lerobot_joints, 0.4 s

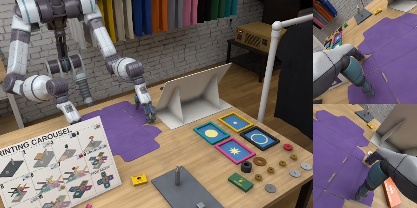R joints 56 25 -31 84 27 -78 23, 834 -205 26, -9 0 -100, 100 4 -9, 119, tips 21 -14 152, 30 130 154, 6 131 154. L joints 57 3 -9 73 3 -81 10, 886 162 27, -10 0 -100, -99 -5 10, 119, tips 21 14 152, 30 -130 154, 6 -131 155. Torso joints 520. Base. Camera 2092 -443 907, -74 42 -52, 52 85 -4
{"right_j1.pos": 56.4, "right_j2.pos": 24.9, "right_j3.pos": -30.6, "right_j4.pos": 84.0, "right_j5.pos": 26.8, "right_j6.pos": -78.3, "right_j7.pos": 23.0, "right_grip.pos": 100, "right_thumb_x.pos": 21.3, "right_thumb_y.pos": -13.6, "right_thumb_z.pos": 151.9, "right_index_x.pos": 29.9, "right_index_y.pos": 129.6, "right_index_z.pos": 153.6, "right_middle_x.pos": 5.7, "right_middle_y.pos": 130.5, "right_middle_z.pos": 154.1, "left_j1.pos": 56.6, "left_j2.pos": 3.0, "left_j3.pos": -8.6, "left_j4.pos": 73.3, "left_j5.pos": 2.6, "left_j6.pos": -81.3, "left_j7.pos": 10.1, "left_grip.pos": 100, "left_thumb_x.pos": 21.4, "left_thumb_y.pos": 13.6, "left_thumb_z.pos": 151.9, "left_index_x.pos": 29.9, "left_index_y.pos": -129.6, "left_index_z.pos": 153.6, "left_middle_x.pos": 5.8, "left_middle_y.pos": -130.5, "left_middle_z.pos": 154.8, "t1.pos": 520.1, "forward.pos": 0.0, "left.pos": 0.0, "turn_left.pos": 0.0}

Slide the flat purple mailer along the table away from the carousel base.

{"right_j1.pos": 54.3, "right_j2.pos": 25.8, "right_j3.pos": -30.5, "right_j4.pos": 88.5, "right_j5.pos": 27.0, "right_j6.pos": -81.4, "right_j7.pos": 24.5, "right_grip.pos": 100, "right_thumb_x.pos": 21.2, "right_thumb_y.pos": -13.5, "right_thumb_z.pos": 151.9, "right_index_x.pos": 30.0, "right_index_y.pos": 129.5, "right_index_z.pos": 153.6, "right_middle_x.pos": 5.7, "right_middle_y.pos": 130.2, "right_middle_z.pos": 154.5, "left_j1.pos": 54.2, "left_j2.pos": 2.8, "left_j3.pos": -8.8, "left_j4.pos": 78.0, "left_j5.pos": 2.8, "left_j6.pos": -85.0, "left_j7.pos": 10.2, "left_grip.pos": 100, "left_thumb_x.pos": 21.4, "left_thumb_y.pos": 13.5, "left_thumb_z.pos": 151.9, "left_index_x.pos": 29.9, "left_index_y.pos": -129.6, "left_index_z.pos": 153.6, "left_middle_x.pos": 6.0, "left_middle_y.pos": -129.9, "left_middle_z.pos": 155.3, "t1.pos": 519.5, "forward.pos": -0.1, "left.pos": -0.1, "turn_left.pos": 0.0}
